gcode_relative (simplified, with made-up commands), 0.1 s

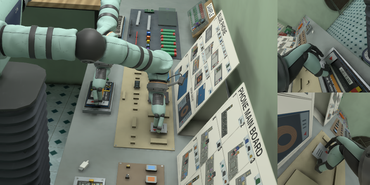R 591 -160 7, 0 0 -100, -2 -100 0, 28, tips 13 12 91, 13 68 91, 6 37 56. L 388 -57 29, -1 6 -100, -2 100 6, 17, tips 14 -19 91, 14 -60 92, 5 -36 62. Base. Camera 530 -1356 853, -1 86 -52, 100 4 5

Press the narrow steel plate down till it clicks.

T1 G91 G1 X0.0 Y0.0 Z0.0 A0.0 B0.0 C0.0 S13.7
T2 G91 G1 X5.6 Y5.4 Z-0.6 A1.0 B0.0 C0.0 S16.8
